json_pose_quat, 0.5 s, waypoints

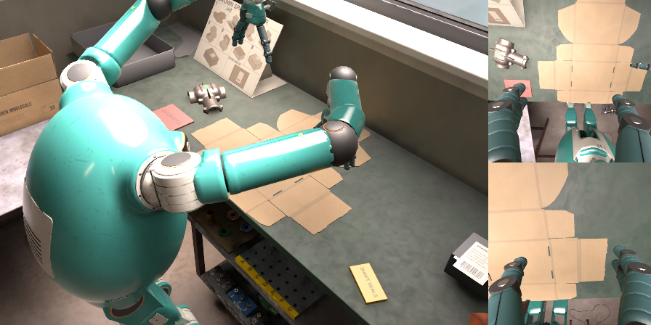R 568 -182 147, 0 1 -100, 2 -100 -1, 126, tips 0 -75 146, 12 73 147, -12 73 147. L 530 136 354, 0 0 -100, 0 -100 0, 126, tips 0 75 145, 12 -74 147, -12 -74 147. Base. Camera -275 -849 982, 47 60 -64, 79 -62 0
{"right": {"position": [0.568, -0.182, 0.147], "rotation": [0.005, -1.000, -0.010, 0.002], "gripper": 0.126, "thumb": [0.000, -0.075, 0.146], "index": [0.012, 0.073, 0.147], "middle": [-0.012, 0.073, 0.147]}, "left": {"position": [0.530, 0.136, 0.354], "rotation": [0.000, 1.000, -0.001, 0.000], "gripper": 0.126, "thumb": [0.000, 0.075, 0.145], "index": [0.012, -0.074, 0.147], "middle": [-0.012, -0.074, 0.147]}, "base": [0.000, 0.000, 0.000]}

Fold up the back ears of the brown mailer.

{"right": {"position": [0.579, -0.182, 0.125], "gripper": 0.094, "thumb": [0.000, -0.058, 0.146], "index": [0.012, 0.051, 0.147], "middle": [-0.012, 0.051, 0.147]}, "left": {"position": [0.541, 0.147, 0.293], "rotation": [0.000, 1.000, 0.000, 0.000], "gripper": 0.093, "thumb": [0.000, 0.057, 0.146], "index": [0.012, -0.051, 0.147], "middle": [-0.012, -0.051, 0.147]}}
